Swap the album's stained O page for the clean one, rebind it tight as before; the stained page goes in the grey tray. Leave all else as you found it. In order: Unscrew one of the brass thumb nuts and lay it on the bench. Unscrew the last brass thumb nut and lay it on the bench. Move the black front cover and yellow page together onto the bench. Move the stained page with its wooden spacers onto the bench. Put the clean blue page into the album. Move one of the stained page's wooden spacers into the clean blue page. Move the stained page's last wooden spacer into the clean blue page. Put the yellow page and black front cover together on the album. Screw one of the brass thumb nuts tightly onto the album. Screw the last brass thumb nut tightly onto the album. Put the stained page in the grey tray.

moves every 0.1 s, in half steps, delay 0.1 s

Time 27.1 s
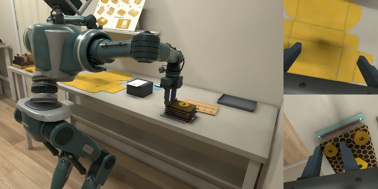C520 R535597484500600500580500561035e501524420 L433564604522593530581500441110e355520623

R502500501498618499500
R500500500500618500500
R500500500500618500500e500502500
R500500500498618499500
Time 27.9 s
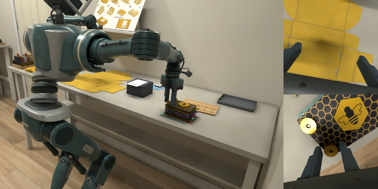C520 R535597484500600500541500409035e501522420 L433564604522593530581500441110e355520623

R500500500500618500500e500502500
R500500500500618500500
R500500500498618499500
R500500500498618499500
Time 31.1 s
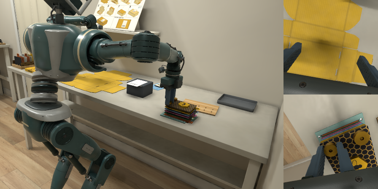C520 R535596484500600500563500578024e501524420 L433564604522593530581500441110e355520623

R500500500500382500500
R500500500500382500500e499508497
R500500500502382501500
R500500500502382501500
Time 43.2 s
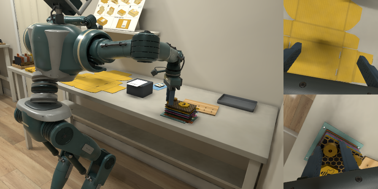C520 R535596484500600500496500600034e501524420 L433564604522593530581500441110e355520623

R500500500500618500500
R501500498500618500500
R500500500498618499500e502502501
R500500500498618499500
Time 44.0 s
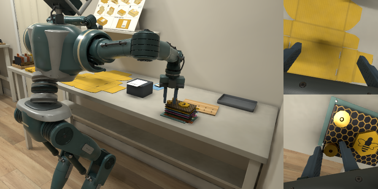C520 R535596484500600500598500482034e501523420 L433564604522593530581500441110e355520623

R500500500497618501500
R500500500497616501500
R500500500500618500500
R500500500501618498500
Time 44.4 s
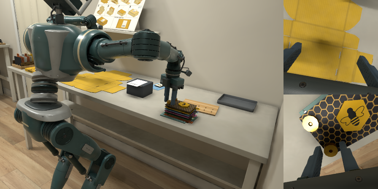C520 R535596484500600499547500412034e501523420 L433564604522593530581500441110e355520623

R500500500498618499500
R500500500498618499500e502502501
R500500500500618500500
R500500500500618500500
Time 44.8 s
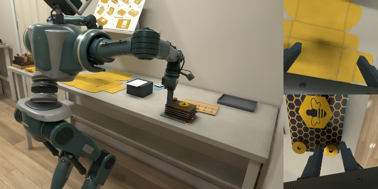C520 R535596484500600499461500408034e501522421 L433564604522593530581500441110e355520623

R500500500498618499500
R499500502498618499500
R500500500500618500500
R500500500500610500500e498500499
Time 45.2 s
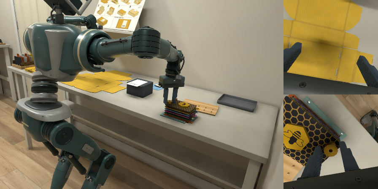C520 R535596484500600499404500473034e501521421 L433564604522593530581500441110e355520623

R500500500500568500500
R500500500500524500500
hold
hold
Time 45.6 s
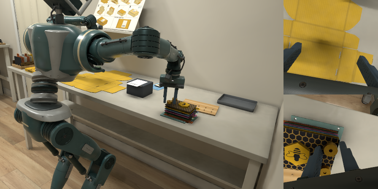C520 R535596484500600500401500515034e501521421 L433564604522593530581500441110e355521623

R500500500500448500484
R500500500500398500500
R500500500502382501500
R500500500502384501500
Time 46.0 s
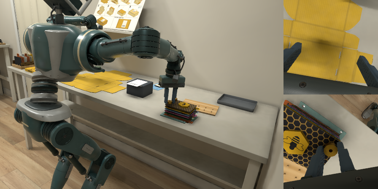C520 R535596484500600499406500467026e501521421 L433564604522593530581500441110e355520623

R500500500502384501500e501510498
R500500500502382501500
R500500500502380501490
R500500500502382501500
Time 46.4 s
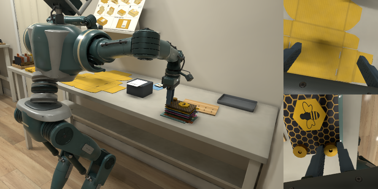C520 R535596484499600499467499406025e501522420 L433564604522593530581500441110e355520623

R500500500503384499500
R500500500503384499500
R500500500502382501500e499508497
R502500501502380501500
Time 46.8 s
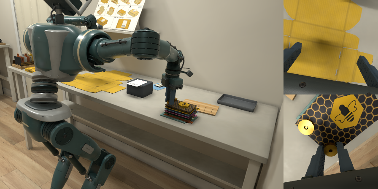C520 R535596483500600499552499415025e501522420 L433564604522593530581500441110e355520623

R501500503502380501500
R499500502502382501500
R500500500502382501500
R500500500501382503500
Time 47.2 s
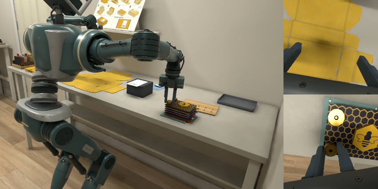C520 R535596484500600500599499488025e501523420 L433564604522593530581500441110e355521623

R500500500501382503500e503510499
R500500500502382501500
R500500500500384500500
R500500500500384500500
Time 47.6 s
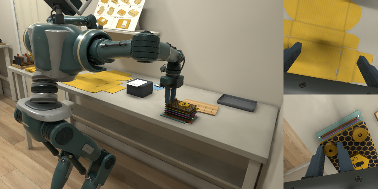C520 R535596484500600500571500570025e501524420 L433564604522593530581500441110e355520623

R500500500502382501500
R500500500502382501500
R500500500500384500500e499506497
R500500500500382500500
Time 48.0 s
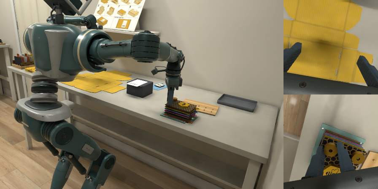C520 R535596484500600500490500599025e501524420 L433564604522593530581500441110e355520623

R500500500502382501500
R500498500502390501500
R500494500502432501500
R500490500500476500500
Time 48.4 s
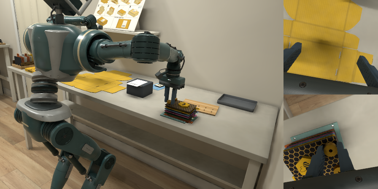C520 R535595484500600500420500560025e501525420 L433564604522593530581500441110e355520623

R500492500
R500496500
hold
hold
R499484502500514500500
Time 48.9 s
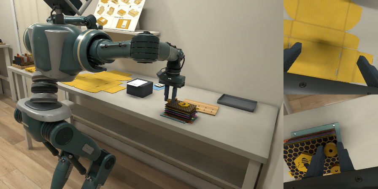C520 R535594484500600499418500557025e501525420 L433564604522593530581500441110e355520623

R492470505500534500500e496504495
R481476512500566500500e498506496
R471490520500596500500
R467498524498608499500
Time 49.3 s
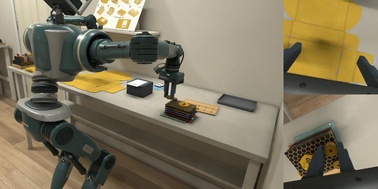C520 R533590485500600500436500577025e500525419 L433564604522593530581500441110e355520623

R468504522497608501500
R471510520500610500500
R472516518500612500500
R475520518500612500500
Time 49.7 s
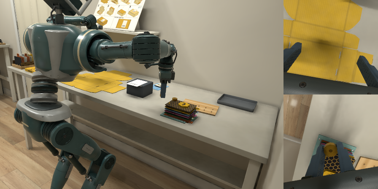C520 R526591490500600499513501599025e502525420 L433564604522593530581500441110e355520623

R480524514500610500500
R484528511500612500500e510512506
R485532510500610500500
R489534507498610499500
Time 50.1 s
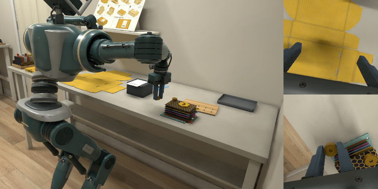C520 R521596493500600500583500555025e504526422 L433564604522593530581500441110e355520623

R492536505497612501500
R493538503500612500500
R496540502500606500500
R496536502500584500500
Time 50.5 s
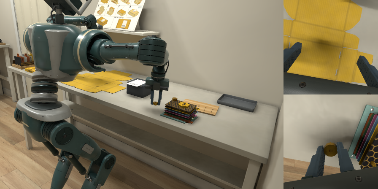C520 R520604494500600500597500474025e507528424 L433564604522593530581500441110e355520623

R499530502500558500500
R500518500500530500500
R500508500500510500511
hold
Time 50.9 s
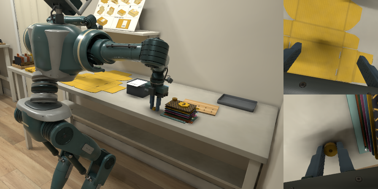C520 R519611495500600500575500434025e508529426 L433564604522593530581500441110e355520623

R500498500
hold
hold
hold
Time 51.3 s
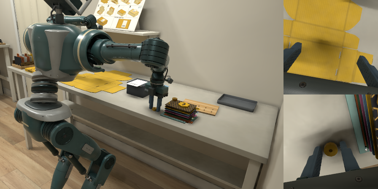C520 R519611495500600500574500433036e508529426 L433564604522593530581500441110e355520623

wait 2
R500478500498510499503
R501456498498526499500
R504446500500562500500
R511446502500594500500e488498488
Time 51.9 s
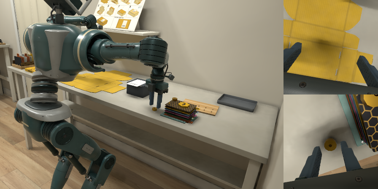C520 R519604494500600499563499422039e507528425 L433564604522593530581500441110e355520623

R518452501500608500500e492502493
R525460501500612500500e498504499
R532468501497612501500
R538472502498612499500
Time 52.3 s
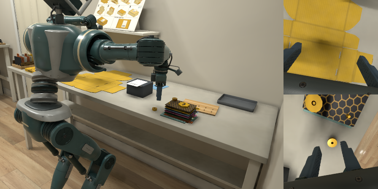C520 R524594495500600500486500401039e506528423 L433564604522593530581500441110e355520623

R541482502498610499500
R546488502500612500500
R548492501500612500500
R550498502498608499500
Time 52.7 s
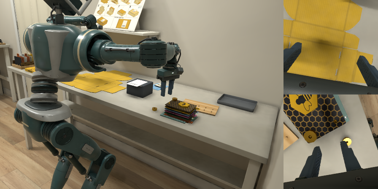C520 R534590495499600500416499446039e508529425 L433564604522593530581500441110e355520623

R548504501498600499500
R541508502498586499500
R525506501499552497500
hold
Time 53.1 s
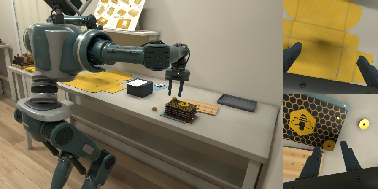C520 R543591496499600499401499512039e511532428 L433564604522593530581500441110e355520623

hold
hold
R500516500500492500497
R499528502502486501500
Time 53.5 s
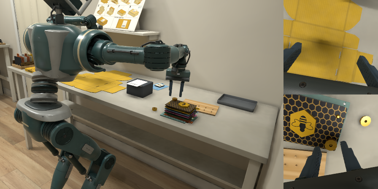C520 R543591496500600499401500514039e511532429 L433564604522593530581500441110e355520623

R499526502
R500518500500488500483
R500510500500450500500
R500502500500406500500
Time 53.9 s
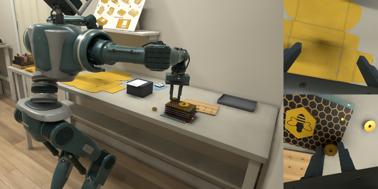C520 R543596496500600500400500501025e512533429 L433564604522593530581500441110e355520623

R500502500502386501500
R500502500502382501500
R500502500502382501500
R500502500502382501490e502508501
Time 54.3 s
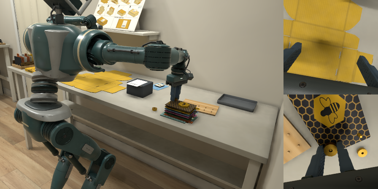C520 R543596496500600500433500425025e512532429 L433564604522593530581500441110e355520623

R500502500502382501500
R500502500502382501500
R500502500502382501500
R500502500502382501500
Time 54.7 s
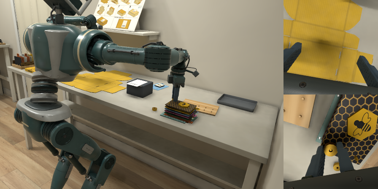C520 R543596496500600499517499401024e512533429 L433564604522593530581500441110e355520623

R500502500502382501500
R502502501502382501500
R502502501502384501500
R500502500502382501500
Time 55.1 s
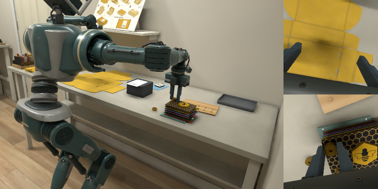C520 R543596496500600499588500452024e512533429 L433564604522593530581500441110e355520623

R500502500502382501500
R500502500502382501500
R500502500502382501500
R500502500502384501500
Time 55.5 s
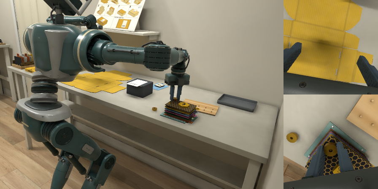C520 R543596496500600500592500539024e512533429 L433564604522593530581500441110e355520623

R500502500502382501500
R500502500500382500500e501510498
R500502500500382500500
R500502500502382501500
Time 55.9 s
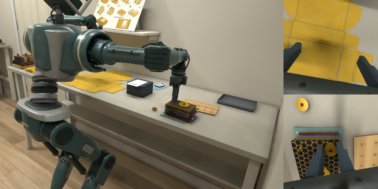C520 R543596496500600500528500596024e512533429 L433564604522593530581500441110e355520623

R500502500502384501500
R500502500502382501500
R500502500502382501500
R500502500502398501510
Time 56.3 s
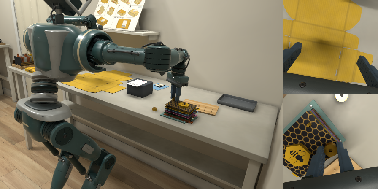C520 R543596496500600500442500582024e512533429 L433564604522593530581500441110e355520623

R500502500500482500500
R500502500500570500500
R500500500500610500500
R500498500500618500500
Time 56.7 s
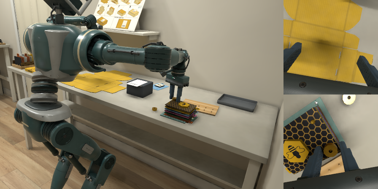C520 R543597496500600500447500585034e512533429 L433564604522593530581500441110e355520623

R500498500498618499500
R500500500498618499500
R500500500500618500500
R500500500500618500500
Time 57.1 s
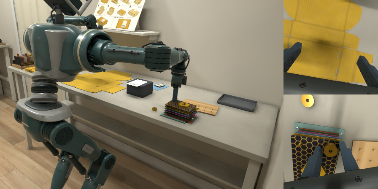C520 R543597496500600500534500594034e512533429 L433564604522593530581500441110e355520623

R500500500498618499500
R500500500498618499500
R500500500500618500500
R500500500500616500500e502506501
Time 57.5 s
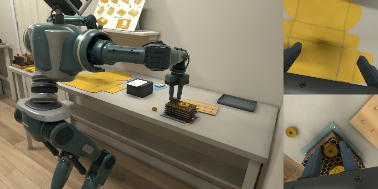C520 R543596496500600500595500532034e512532429 L433564604522593530581500441110e355520623

R500500500499618502500
R500500500500618500500
R498500499498618499500
R500500500498616499500
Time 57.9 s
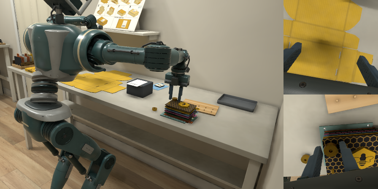C520 R543596496500600500584500446034e512533429 L433564604522593530581500441110e355520623

R500500500500618500500
R500500500500618500500
R500500500499618502500
R500500500499618502500
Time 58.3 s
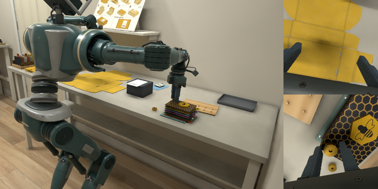C520 R543596496500600500511500401034e512532429 L433564604522593530581500441110e355520623

R500500500498616499500
R500500500498616499500
R500500500498618499500e502506501
R500500500498618499500
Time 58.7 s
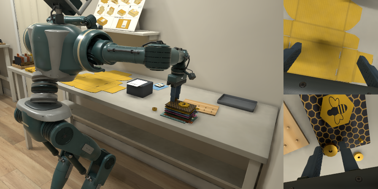C520 R543596496500600500429499430034e512532429 L433564604522593530581500441110e355520623

R500500500500618500500
R500500500500610500500
R500500500498566499500
R500500500500524500500
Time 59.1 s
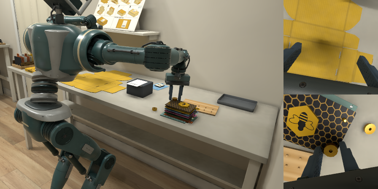C520 R543596496500600500400500504034e512533429 L433564604522593530581500441110e355520623

R500500500500504500500
hold
R500500500500490500484
R500500500500450500500
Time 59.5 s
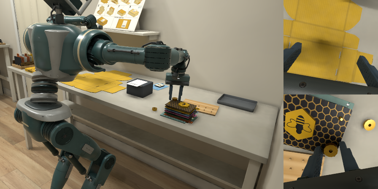C520 R543596496500600500400500508034e512533429 L433564604522593530581500441110e355520623

R500500500502406501500
R500500500502386501500
R500500500502384501500
R500500500502382501500
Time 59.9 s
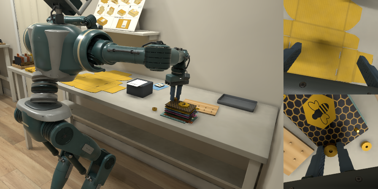C520 R543596496500600500419500442024e512533429 L433564604522593530581500441110e355520623

R499500502502382501490
R500500500503382499500
R500500500502382501500e499506497
R500500500500382500500
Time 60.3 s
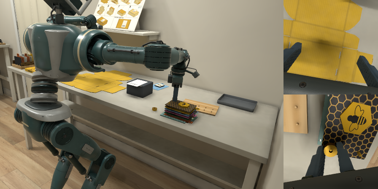C520 R543596496500600500495500400024e512532429 L433564604522593530581500441110e355520623

R500500500500384500500
R500500500502382501500
R500500500502382501500
R500500500502384501500
